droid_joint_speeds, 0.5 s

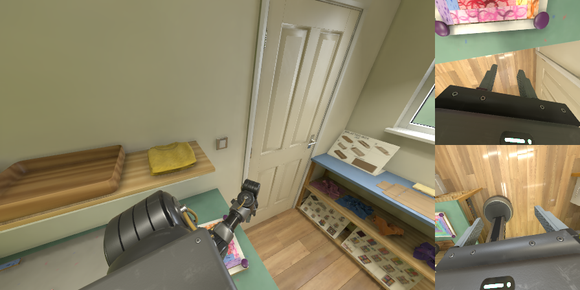R joints 120 41 -106 120 -83 21 167, 459 -279 454, 0 0 -100, 0 -100 0, 110. L joints 18 11 18 88 13 -109 120, 491 458 126, -1 1 -100, 46 89 0, 43. Torso joints 924. Base. Head 61 28. Camera 95 79 848, 43 77 -47, 87 -49 0

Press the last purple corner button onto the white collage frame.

[0.00, 0.00, 0.00, -0.01, 0.00, 0.00, -0.01, 0.00, 0.03, 0.00, -0.02, -0.03, 0.00, 0.01, 0.02, 0.61, 0.000, 0.000, 0.000, 0.000, 0.00, 0.00]
